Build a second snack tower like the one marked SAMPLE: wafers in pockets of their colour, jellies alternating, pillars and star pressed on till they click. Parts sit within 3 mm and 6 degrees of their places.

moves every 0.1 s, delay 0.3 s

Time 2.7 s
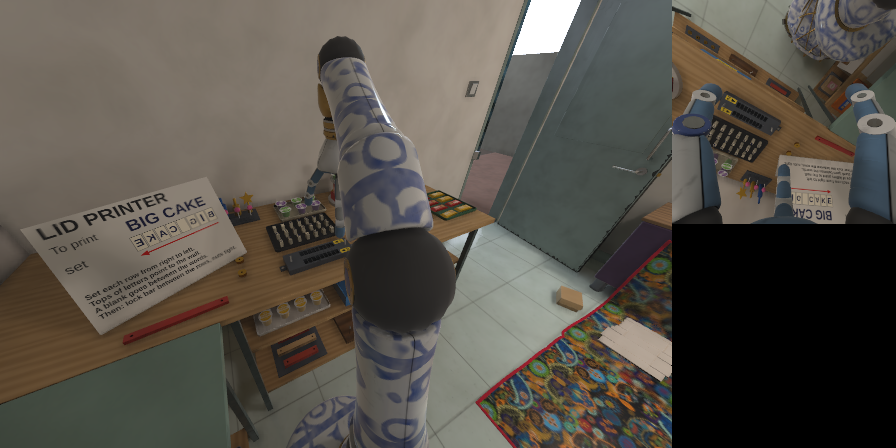C533 R503559355499600500413500450142t500418647i571541647m429541647e514538286

hold
R501498501500504500500t500506500i495497500m505497500
R503497502500509500500t500512500i490494500m510494500
R504497503500511500500t500511500i490494500m510494500e504501505
R503498502500508500500t500509499i491495499m509495499e505500504
Rt500506500i497498500m503498500
R499499500t500505500i496498500m504498500
Rt500499501i492496501m508496501
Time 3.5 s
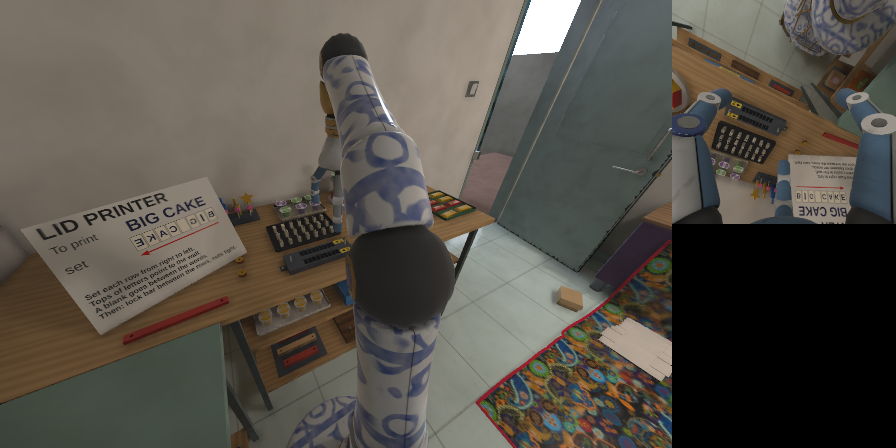C533 R504558356500600500408500461123t500430647i560535647m440535647e515538288

Rt500495500i500500499m500500499
Rt500501500i500500499m500500499
Rt500510500i490494500m510494500
R501500502501504500500t500504499i501500500m499500500
R503501506503517500500
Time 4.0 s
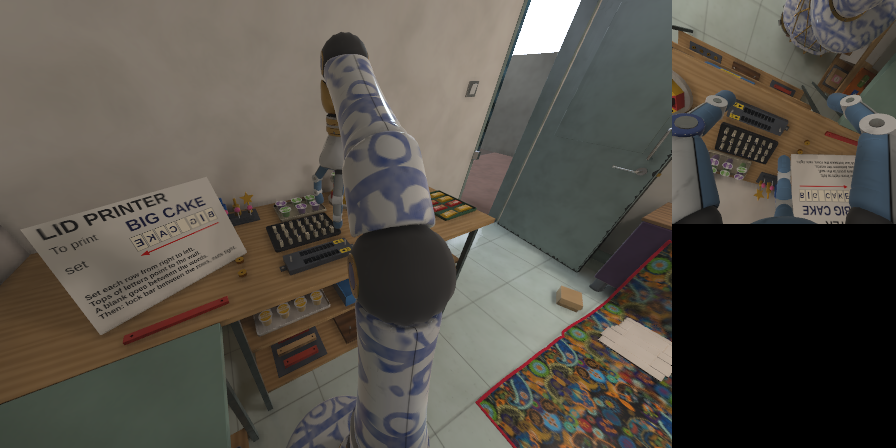C533 R504558356500600500408500462113t500432647i554532647m446532647e515538288

R505501511504528500500i506503500m494503500
R505500513505531501500t500499500
R505500513505532502500
R506500512506533502500
R506501513506532502500
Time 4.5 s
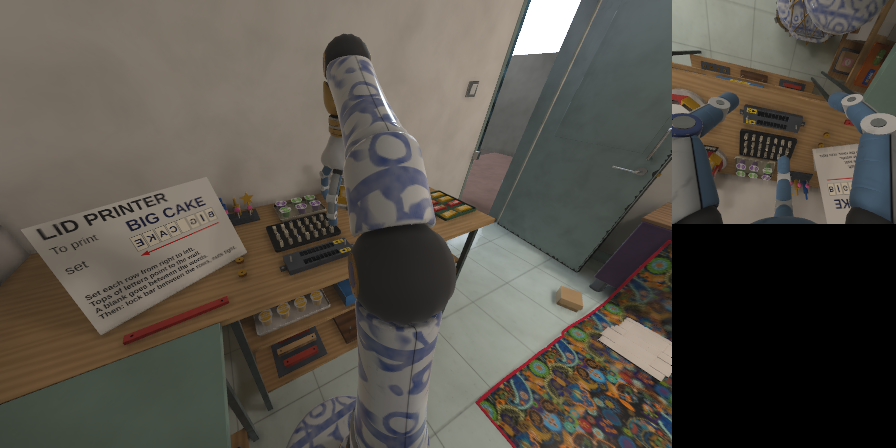C533 R505558359500600505401501490111t500436646i555531647m445531647e515538288

R506501512505531503500
R506500513505532504500
R506500513506533504500
R505500511505528504500
R503500506503515502500
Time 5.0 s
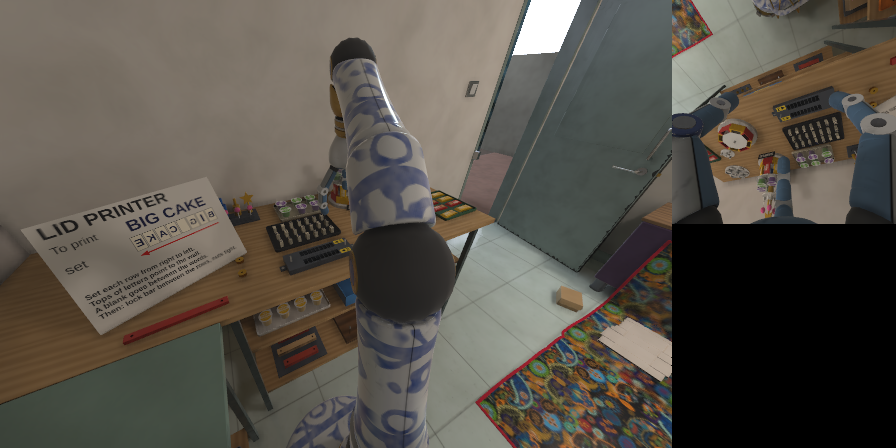C533 R508558366501599514413494548112t500436646i556532647m444532647e516538289

hold
R500500500501500500500
hold
R500500500500500500500
hold
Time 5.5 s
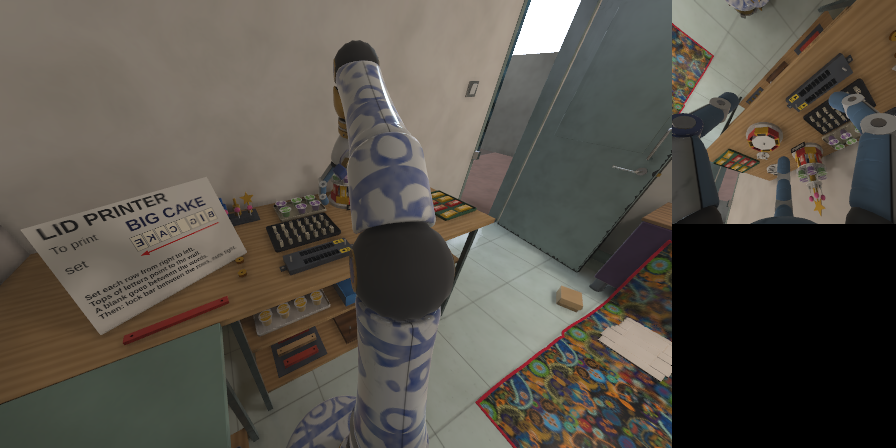C533 R510559370502598519433487573112t500436646i556532647m444532647e516539289

B500497500
B501492500
B502486500
R500500500 B503481500
B504477500
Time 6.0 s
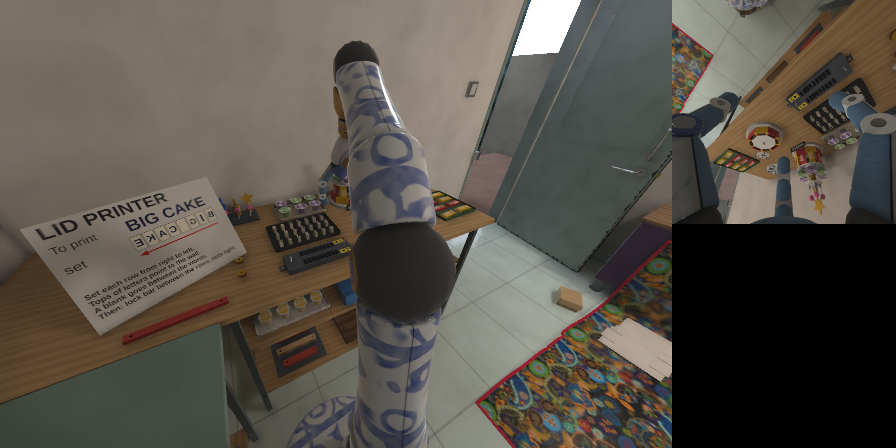C533 R510559370502598519433487573112t500436646i556532647m444532647e515539289

B504472500
B505467501
B505462501
R500500501 B506458500
B507454500
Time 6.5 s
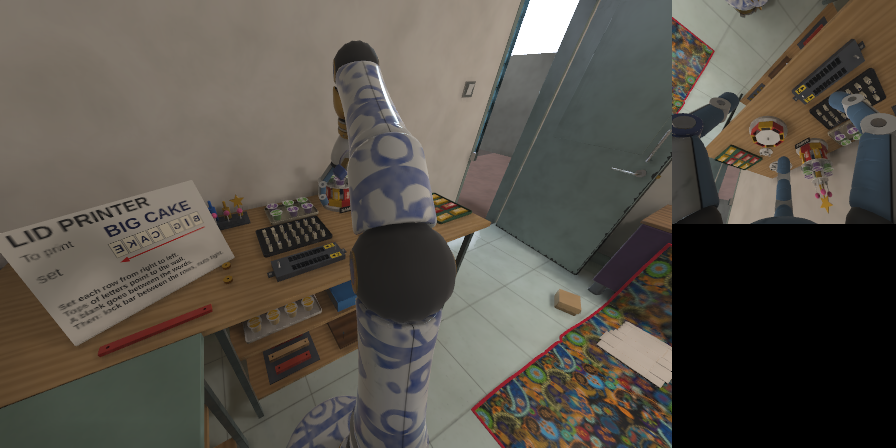C533 R510559370502598519433487573112t500436646i556532647m444532647e514538288

B507450501
B507447501
B508444500
B509441500
B509438501
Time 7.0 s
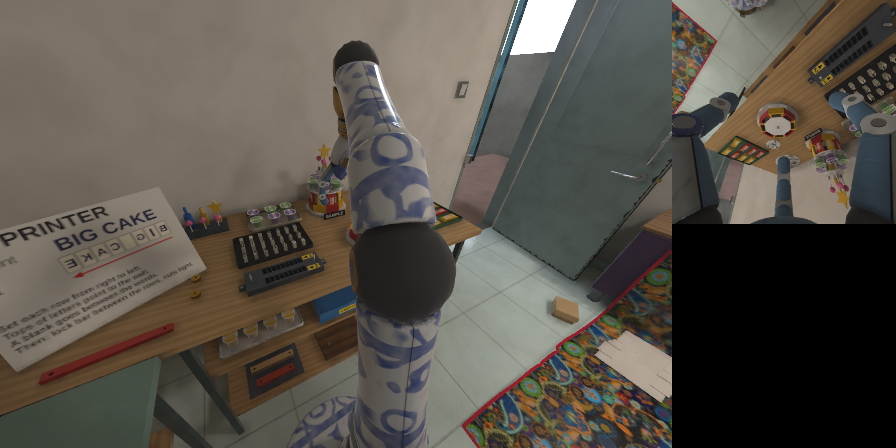C533 R510559370502598519433487573112t500436646i556532647m444532647e513539287

B509436501
B509434500
B510432500
B510431501
B510432501
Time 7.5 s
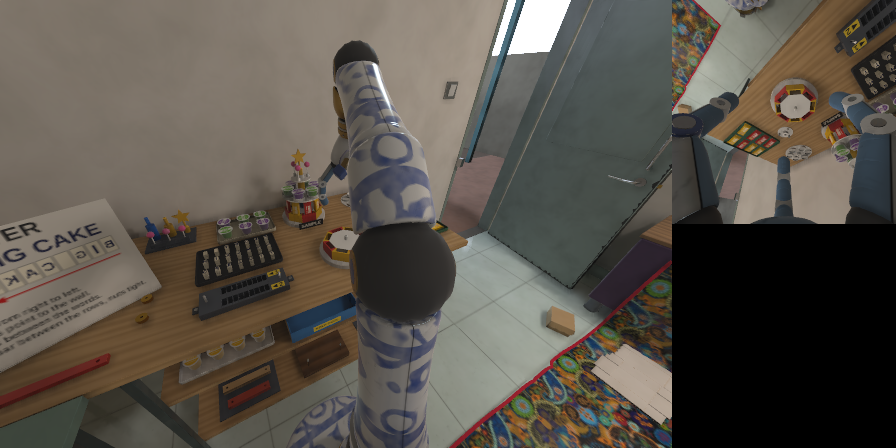C533 R510559370502598519433487573112t500436646i556532647m444532647e513539287

B510430501
B510430500
B510432500
B510432501
B510433501
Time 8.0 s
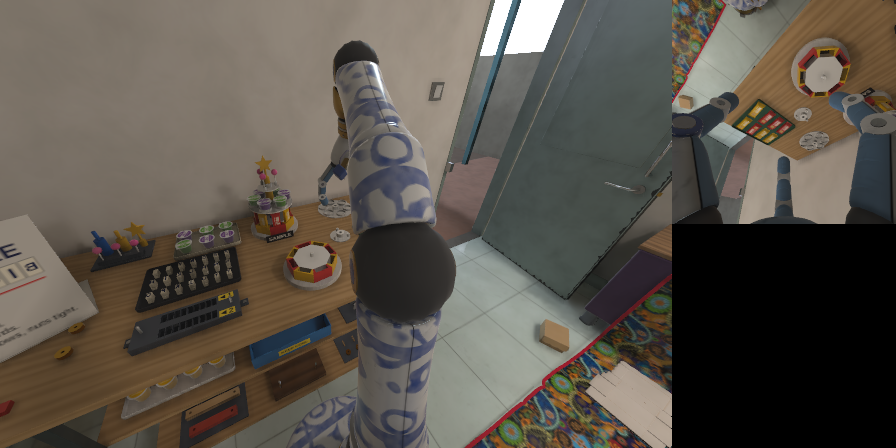C533 R510559370502598519433487573112t500436646i556532647m444532647e512539286

B509435501
B509437501
B509440500
B509442500
B508445500
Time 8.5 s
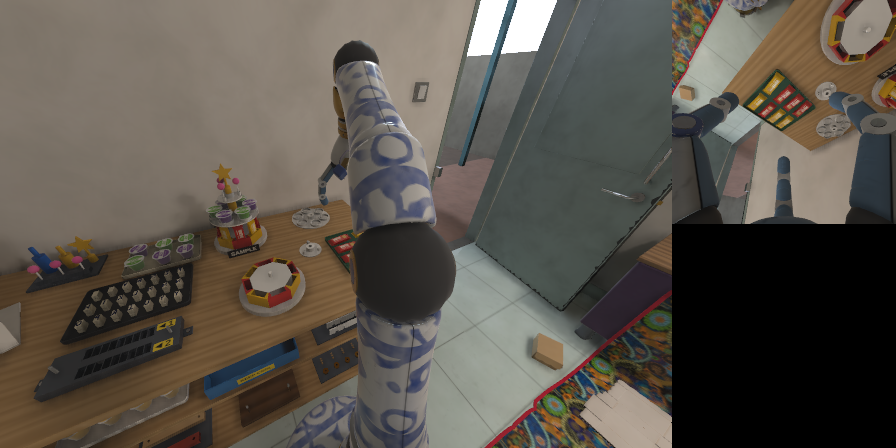C533 R510559370502598519433487573112t500436646i556532647m444532647e513539287

B507448501
B507452501
B507456502
B505459501
B504465500
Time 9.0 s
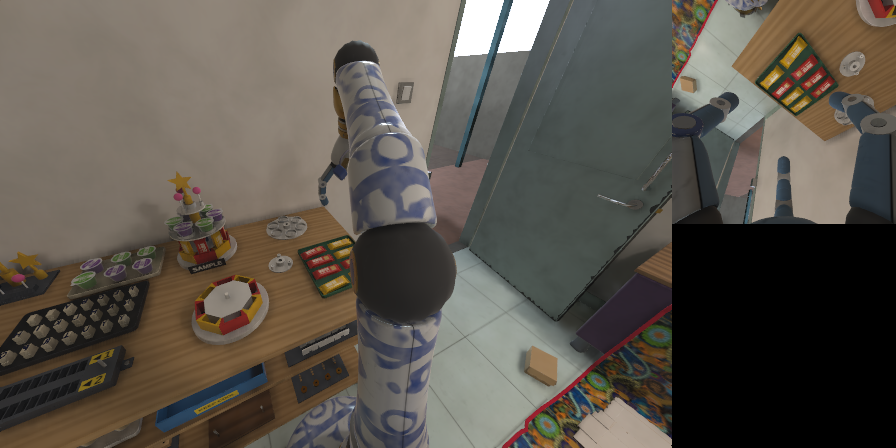C533 R510559370502598519433487573112t500436646i556532647m444532647e515539285

B505470500
B504475499
B503479499
B502485500
B501490500
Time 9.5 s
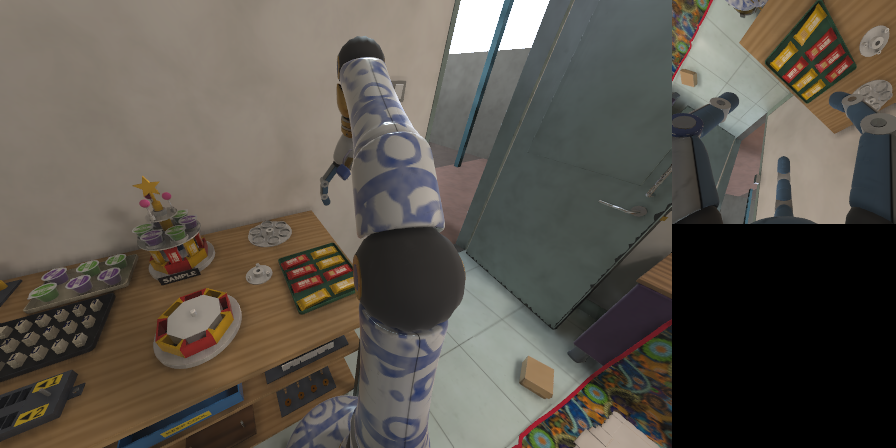C534 R511559367502598519433487573112t500436646i556532647m444532647e517538282

B501495500
hold
hold
hold
hold
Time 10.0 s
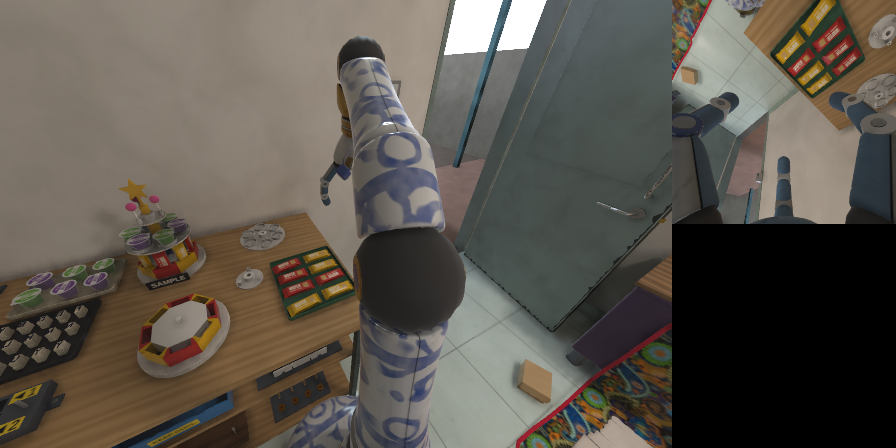C534 R511559367502598519433487573112t500436646i556532647m444532647e518538283

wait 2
R501499499
R501496499e497497510
R501491499e497490509
R500485498e497485509
R500480498e497483511
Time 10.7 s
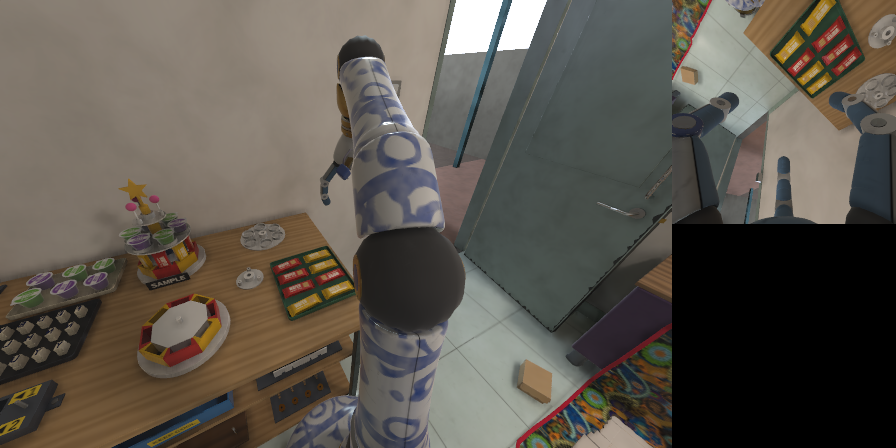C534 R511558367502598519433487573112t500436646i556532647m444532647e518538284

R501476499e497482513
R501476499e497482513
R501479499e497482512
R501481498e497482511
R501481499e497482511
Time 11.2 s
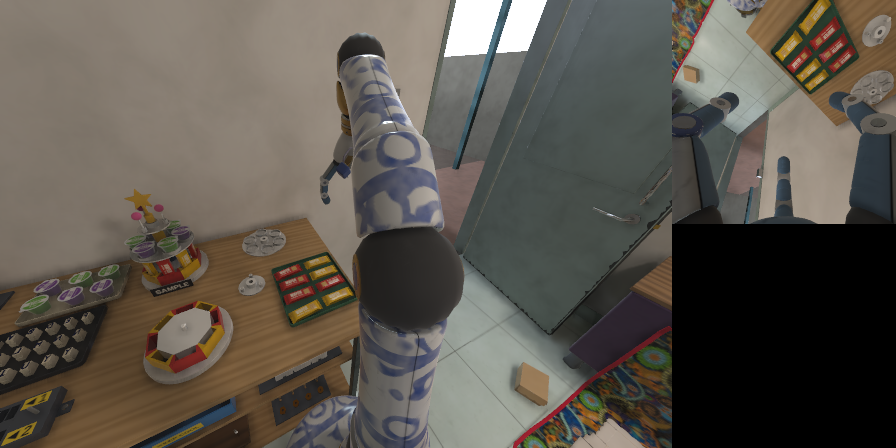C534 R511557367502598519433487573112t500436646i556532647m444532647e518538284

R501480499e497482511
R501481499e497482510
R501480498e497482511
R501481498e497482510
R501481499e497482511
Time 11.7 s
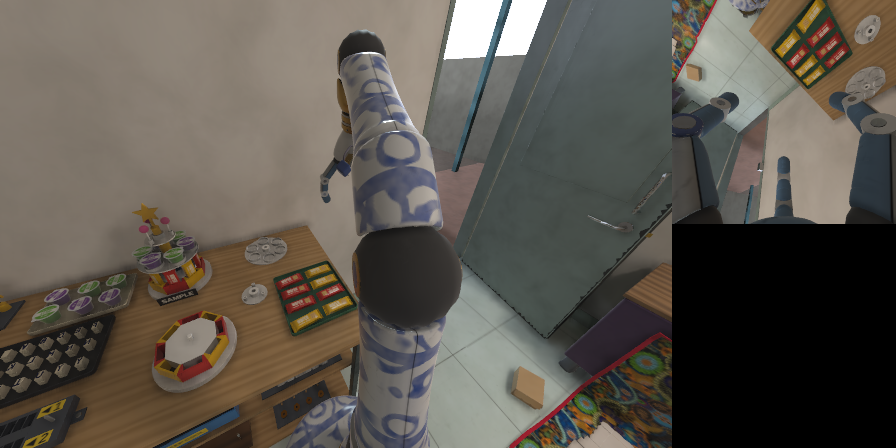C534 R512557367502598519433487573112t500436646i556532647m444532647e518538284

R500481499e497481511
R501481498e497481510
R501480498e497482511
R501480498e497482512
R501480499e497482512
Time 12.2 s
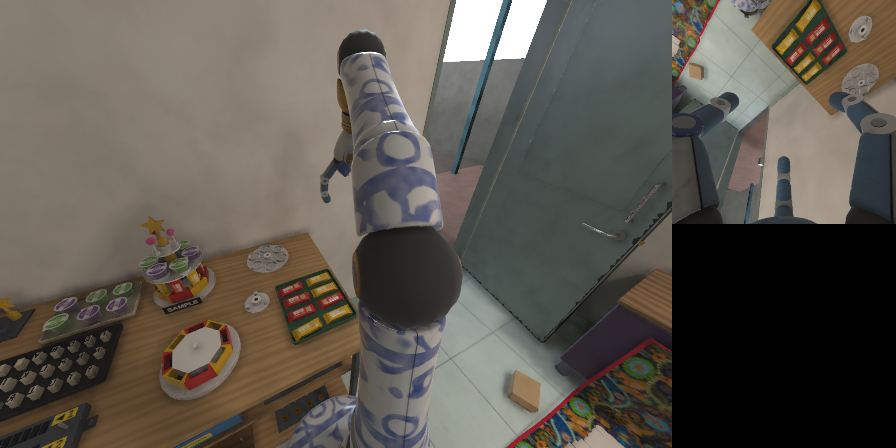C534 R511557367502598519433487573112t500436646i556532647m444532647e518538284

R501480499e497482512
R501481499e497482511
R501481498e497482511
R501481498e497482511
R501484498e497481509
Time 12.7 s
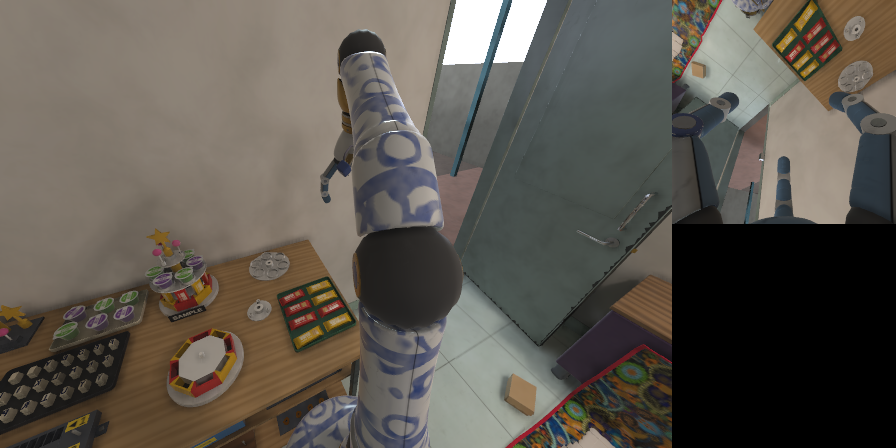C534 R512557367502598519433487573112t500436646i556532647m444532647e518538284

R500489499e497483508
R501494498e497491509
R501498498
hold
hold
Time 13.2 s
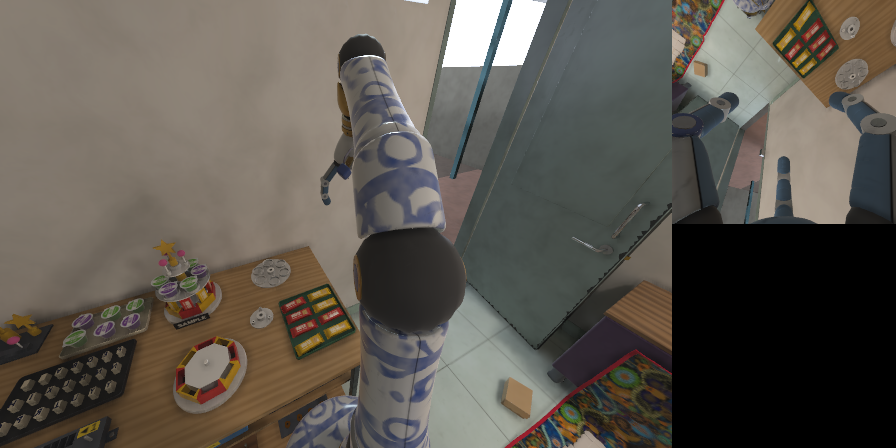C534 R512559367502598519433487573112t500436646i556532647m444532647e518538283

hold
R498510500500497498500t500507500i496498500m504498500
R495522502501493495500t500512500i491495500m509495500
R490539505501488490500t500512500i490495500m510495500
R487554506501484487500i490495500m510495500
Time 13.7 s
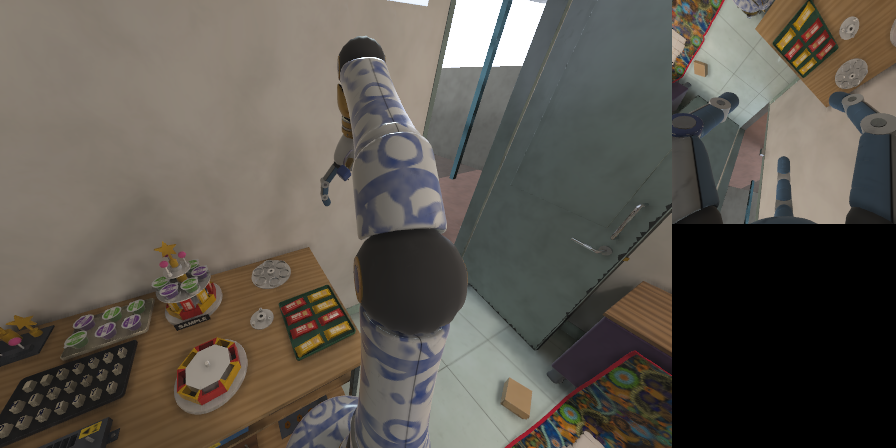C534 R512559367502598519433487573112t500436646i555532647m445532647e518538282

R485562507500481486500i490494500m510494500
R485563507500481485500t500503500i490494500m510494500
R484564507499481484500t500505500i490494500m510494500
R484564507498481485500t500509500i489494500m511494500
R484565507497481485500t500512500i489494500m511494500
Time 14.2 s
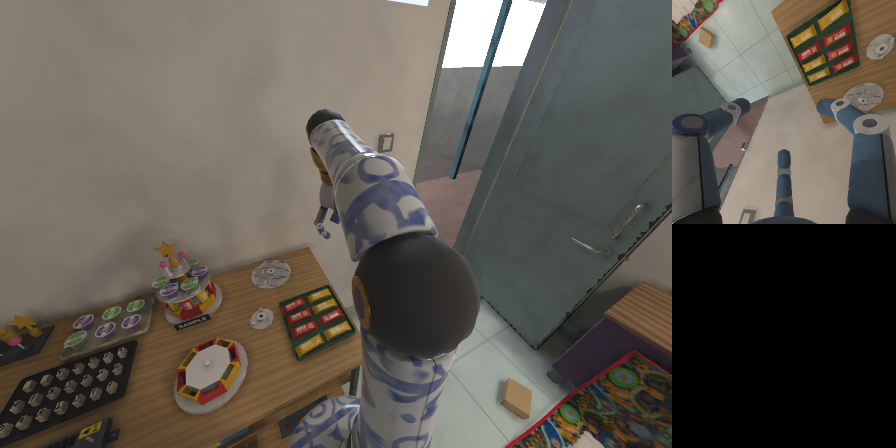C534 R506585371517596522415504552081t500450646i541524647m459524647e518537277

R485565507497482484500t500512500i495497500m505497500
R484565507496482484500t500512500i496497500m504497500
R484565508495482484500t500507498i489494496m511494496
R485564508494483484500t500501500i498499500m502499500
R485565507494483484500t500503500i496498499m504498499
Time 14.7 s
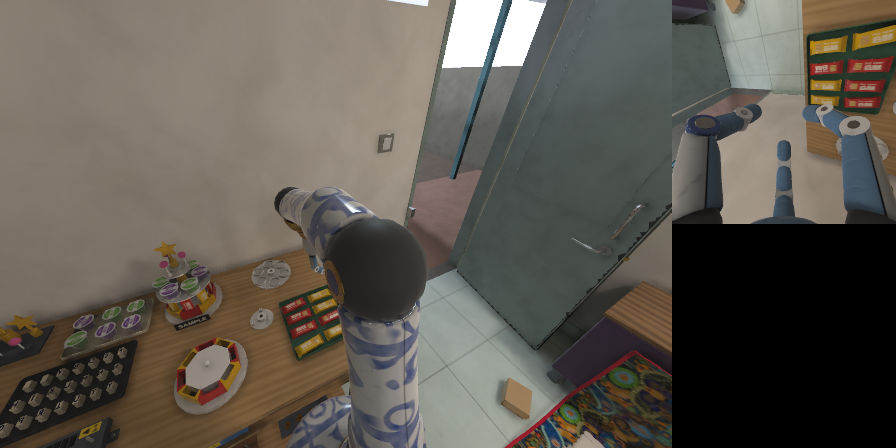C534 R497620376537589526408533520051t500464647i528516647m472516647e512539286

R484566508493484484500t500512497i489493495m511493495
R484565508493484484500t500500501i501500500m499500500
R486564507493486485500t500497501i506503502m494503502
R488559506493488487500
R493545504495491491500
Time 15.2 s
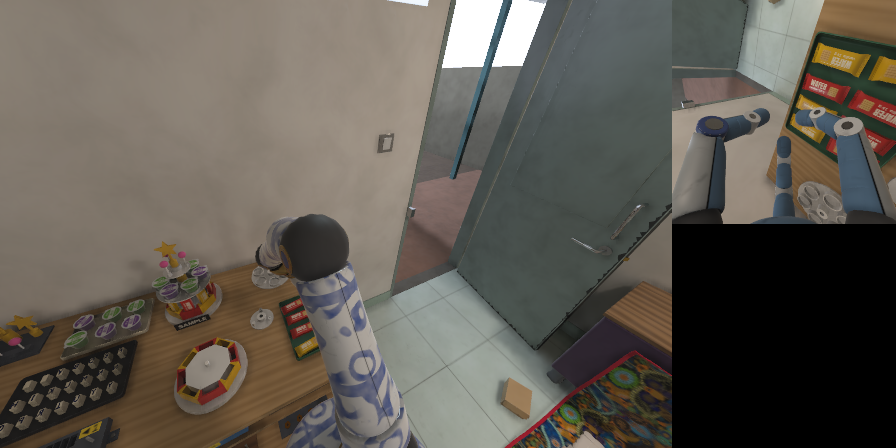C534 R489654382555579529421560486027t500476645i518510643m482510643e495551308

R497528501498495495500
R499514499e493518513
R500505499500499500500
hold
hold
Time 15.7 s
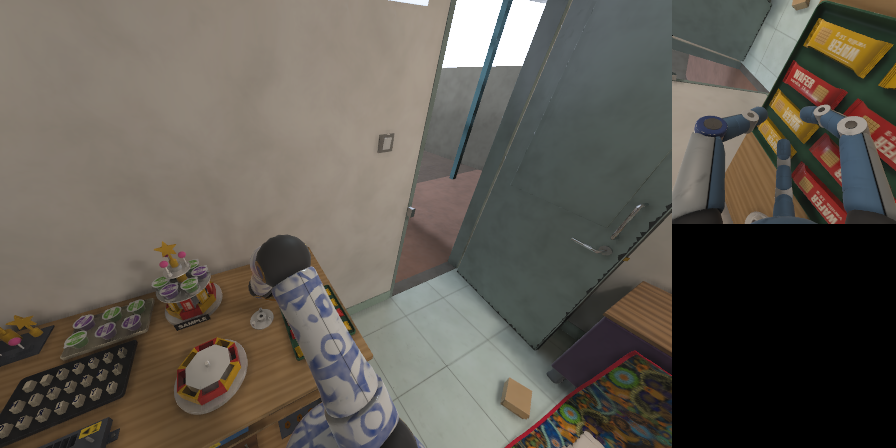C534 R485677384564570531437571469044t500470646i526515647m474515647e479570321

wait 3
R501500499
hold
hold
R503508502
R505516505500501500500
R504518504
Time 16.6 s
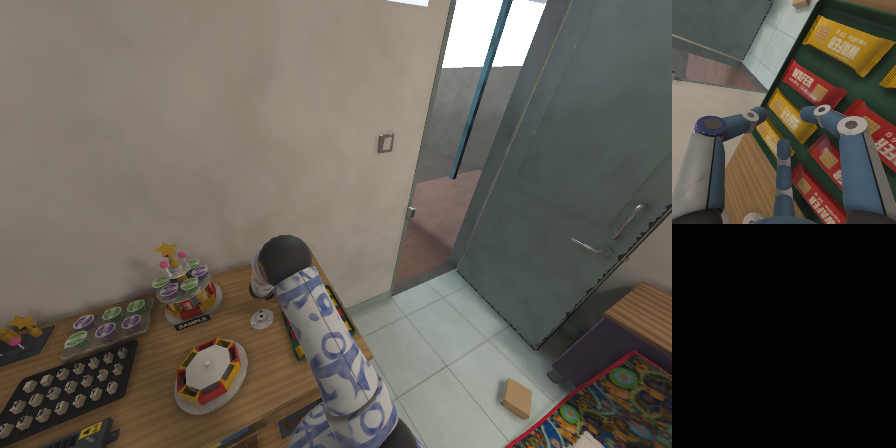C534 R485678384563571531437571468044t500470646i526515647m474515647e479571322

R502515500
R501508499
R501503499
Rm500501500
Rt500502500i497499500m503499500
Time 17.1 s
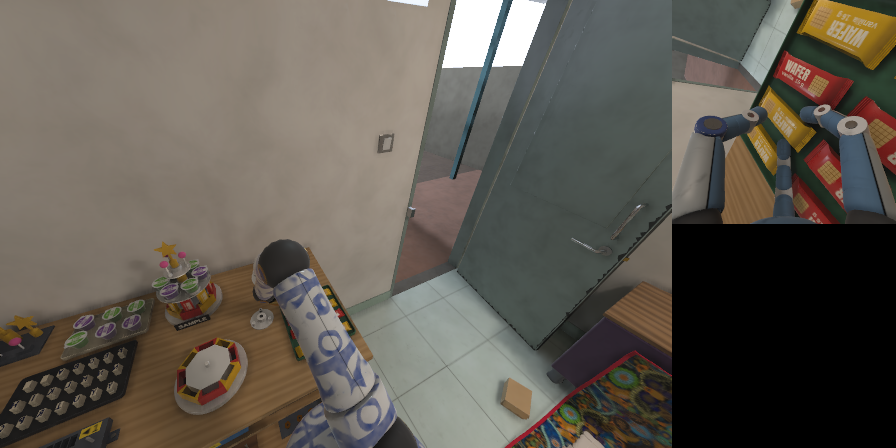C534 R486685386564571531437571469044t500470646i526515647m474515647e478576326

Rt500505500i495498500m505498500
hold
Rt500505500i500501500m500501500
Rt500505500
Rt500505500
Rt500505500
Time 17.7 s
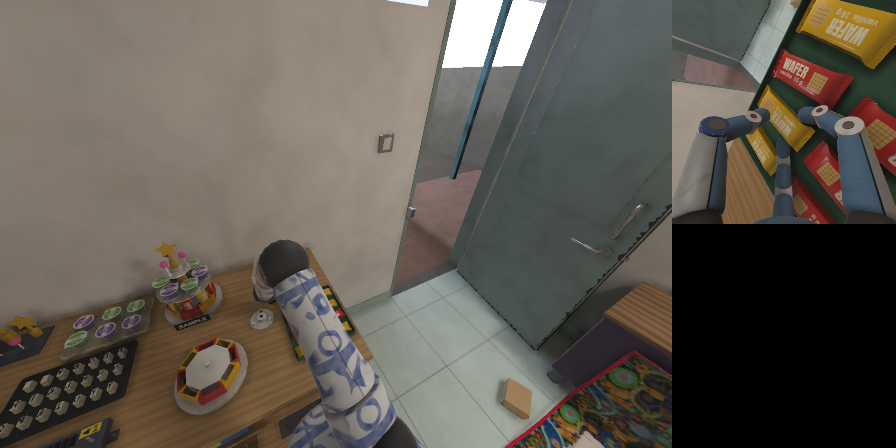C534 R486685386564571531437571469038t500474646i524513647m476513647e478576326

Rt500505500
Rt500505500
Rt500505500
Rt500505500
Rt500505500
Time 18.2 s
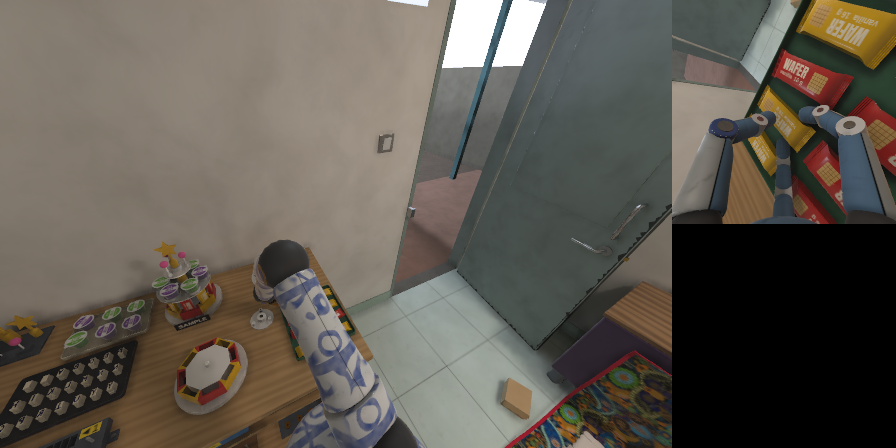C534 R486685386564571531437571469034t500482646i525514647m475513647e478576326

Rt500505500
Rt500505500
Rt500505500
Rt500505500
Rt500501499i496498499m504499499
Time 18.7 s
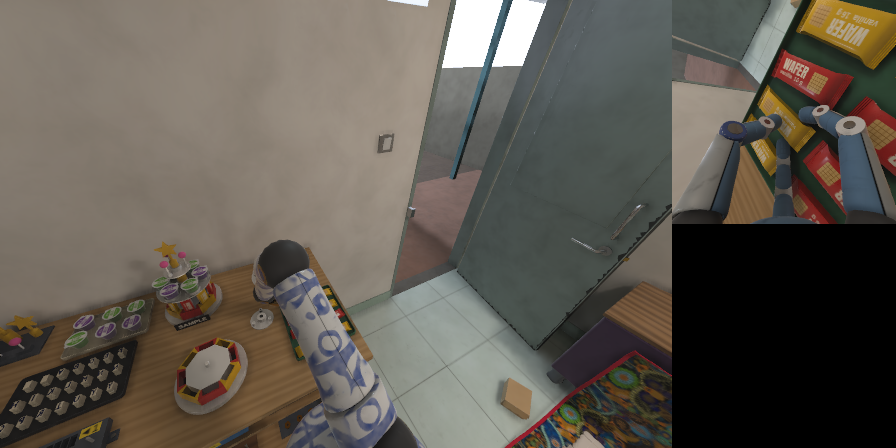C534 R486685386564571531437571469029t500489647i525514647m475513647e478576326

Rt500501498i494497498m506498498
Rt500502498i493496498m507497498
hold
hold
hold
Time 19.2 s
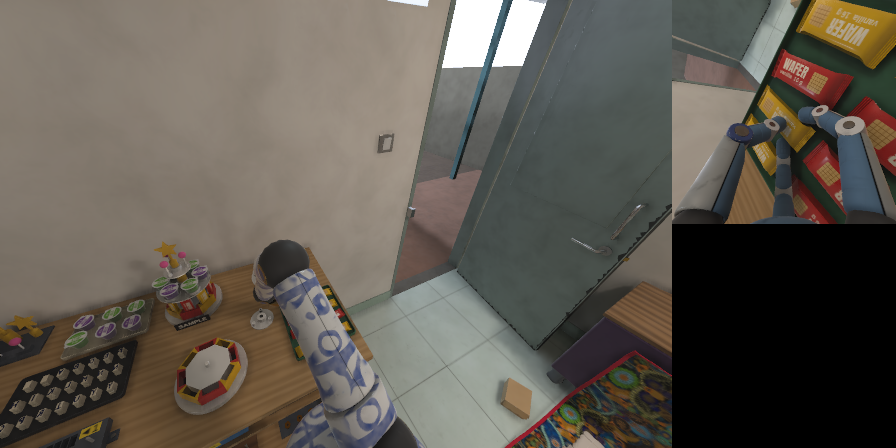C534 R486686386564571531437571469024t500494646i524513647m476513646e478576326

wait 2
R500494499
R499485498499499500500
R491473493495495500500
R481464486489489499500
R469467478482482497500
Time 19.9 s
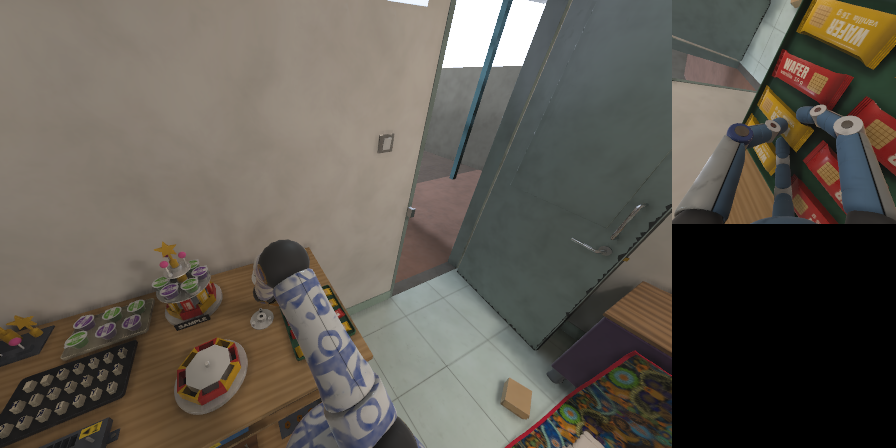C534 R486685386564571531437571469021t500496645i524511646m476512646e478575325

R460475472477477497500
R454481470476473497500
R454484469476472497500
R454485469477471497500
R454486469477471498500
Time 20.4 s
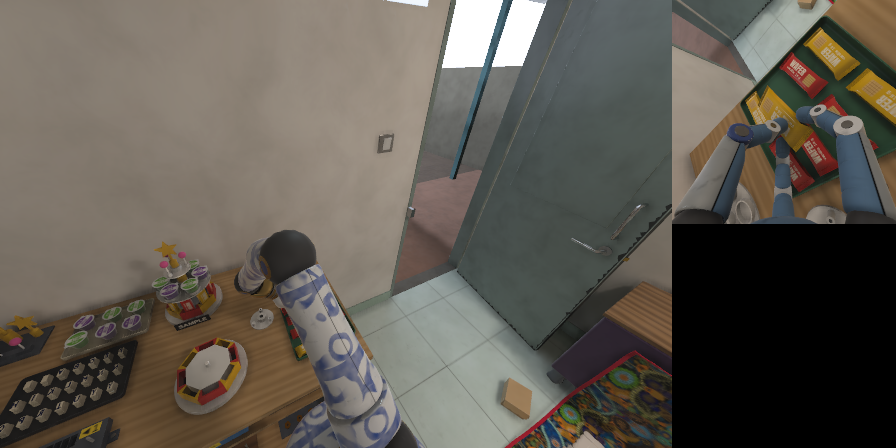C534 R473669378558576528451561438021t500496645i524511646m476512646e482565319

R454486469478470499500
R454486469479470500500
R455486470480469500500
R455486470481469500500
R455486470482469501500
